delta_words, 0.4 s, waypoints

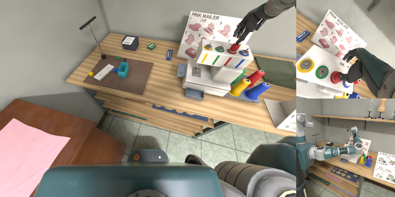R 419 248 481, 0 100 1, 36 -1 93, 47, tips 15 16 124, 24 78 126, 6 78 126, -10 41 65, -22 39 58. Base. Head 0 59. Camera 542, 0 86 52, 100 0 0

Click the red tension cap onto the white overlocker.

R down 22 near 2 tipaway 0 open 1t500501500i500500500m500500500r500499501l501500501 B500500500
